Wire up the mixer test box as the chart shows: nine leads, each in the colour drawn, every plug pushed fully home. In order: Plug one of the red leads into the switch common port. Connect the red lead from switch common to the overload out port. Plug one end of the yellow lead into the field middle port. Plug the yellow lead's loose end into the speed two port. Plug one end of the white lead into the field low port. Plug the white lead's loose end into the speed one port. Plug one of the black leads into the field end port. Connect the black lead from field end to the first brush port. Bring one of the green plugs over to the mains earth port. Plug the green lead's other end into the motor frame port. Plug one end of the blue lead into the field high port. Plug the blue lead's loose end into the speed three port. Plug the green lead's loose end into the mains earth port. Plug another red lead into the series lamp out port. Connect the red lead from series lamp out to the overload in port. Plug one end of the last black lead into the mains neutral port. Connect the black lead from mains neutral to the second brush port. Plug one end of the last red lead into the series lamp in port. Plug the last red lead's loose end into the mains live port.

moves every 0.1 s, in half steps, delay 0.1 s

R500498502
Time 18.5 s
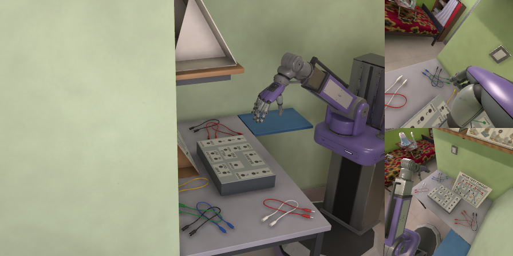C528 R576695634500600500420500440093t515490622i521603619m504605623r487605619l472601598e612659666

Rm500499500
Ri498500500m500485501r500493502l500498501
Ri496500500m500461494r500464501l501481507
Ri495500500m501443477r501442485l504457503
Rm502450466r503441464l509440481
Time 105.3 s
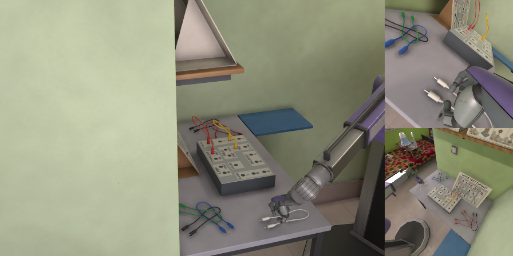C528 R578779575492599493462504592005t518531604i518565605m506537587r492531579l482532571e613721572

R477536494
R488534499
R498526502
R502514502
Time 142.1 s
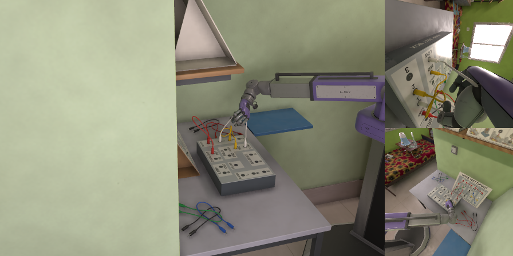C528 R546746714424561478528500404009t518528604i518567605m506536587r491531578l482532570e596708740

R510494461503504490500
R511494451503504488500
R512494443503506488500
R512492439503506488500
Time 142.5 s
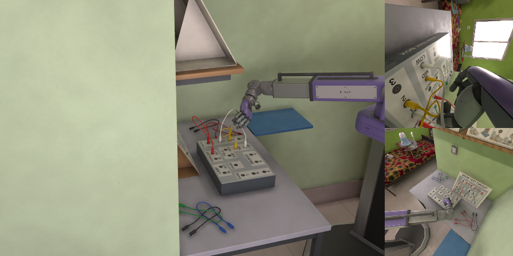C528 R549745704428568483524500403010t518527603i518568605m506536587r491531579l482532570e598705730

R513492437503506486500t500501500
R512492439503506486500
R512494443501506488500
R511494451501504490500
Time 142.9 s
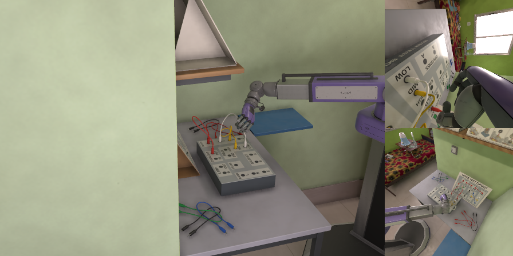C528 R551744693434574487520500402009t518528603i518568605m506536587r491531579l482532570e599701718

R510496461501504490500
R507496473
hold
hold
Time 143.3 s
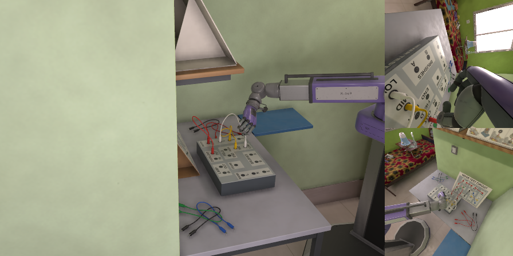C528 R553744687437577488518500402009t518528603i518568605m506536587r491531579l482532570e600700712

R500498500500500500500
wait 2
R503492488
R505482474
R504476462500504498500
